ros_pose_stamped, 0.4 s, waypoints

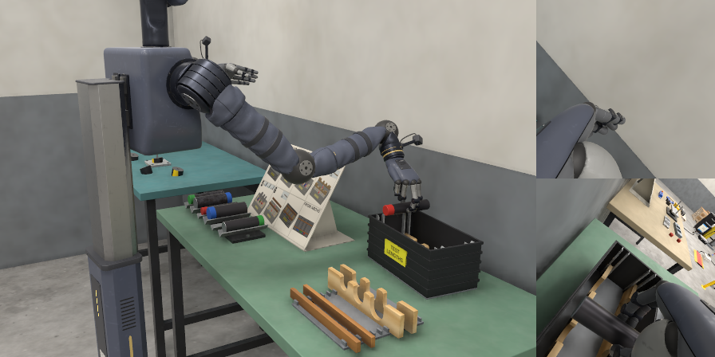R 596 -429 175, 0 0 -100, -25 -97 0, 24, tips 15 28 124, 23 67 126, 6 67 125, -10 43 56, -22 42 51. L 549 285 510, 68 -69 -24, -72 -70 -1, 96, tips 15 12 123, 21 -106 124, 4 -106 125, -13 -107 122, -28 -104 102. Base. Camera -541 -1343 637, 56 79 -26, 81 -58 -1
right_pose: {position: {x: 0.5963, y: -0.4287, z: 0.1752}, orientation: {x: -0.992, y: 0.128, z: 0.002, w: 0.001}}
right_gripper: {position: 0.0238}
right_thumb: {thumb_x: 0.0149, thumb_y: 0.0285, thumb_z: 0.1242}
right_index: {index_x: 0.0232, index_y: 0.0672, index_z: 0.1257}
right_middle: {middle_x: 0.0062, middle_y: 0.0674, middle_z: 0.1252}
right_ring: {ring_x: -0.0101, ring_y: 0.0434, ring_z: 0.0557}
right_little: {little_x: -0.0220, little_y: 0.0417, little_z: 0.0508}
left_pose: {position: {x: 0.5494, y: 0.2851, z: 0.5096}, orientation: {x: 0.726, y: -0.309, z: 0.568, w: 0.237}}
left_gripper: {position: 0.0960}
left_thumb: {thumb_x: 0.0150, thumb_y: 0.0120, thumb_z: 0.1231}
left_index: {index_x: 0.0211, index_y: -0.1056, index_z: 0.1242}
left_middle: {middle_x: 0.0040, middle_y: -0.1062, middle_z: 0.1253}
left_ring: {ring_x: -0.0126, ring_y: -0.1069, ring_z: 0.1215}
left_little: {little_x: -0.0281, little_y: -0.1044, little_z: 0.1022}
base: {forward: 0.0000, left: 0.0000, turn_left: 0.000}

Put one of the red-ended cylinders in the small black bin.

right_pose: {position: {x: 0.5983, y: -0.4302, z: 0.1166}, orientation: {x: -0.991, y: 0.132, z: -0.007, w: -0.001}}
right_gripper: {position: 0.0093}
right_thumb: {thumb_x: 0.0181, thumb_y: 0.0581, thumb_z: 0.1128}
right_index: {index_x: 0.0218, index_y: 0.0500, index_z: 0.1201}
right_middle: {middle_x: 0.0059, middle_y: 0.0523, middle_z: 0.1195}
right_ring: {ring_x: -0.0103, ring_y: 0.0437, ring_z: 0.0555}
right_little: {little_x: -0.0213, little_y: 0.0409, little_z: 0.0514}
left_pose: {position: {x: 0.5483, y: 0.2859, z: 0.5099}, orientation: {x: 0.725, y: -0.308, z: 0.568, w: 0.237}}
base: {forward: 0.0000, left: 0.0000, turn_left: 0.001}
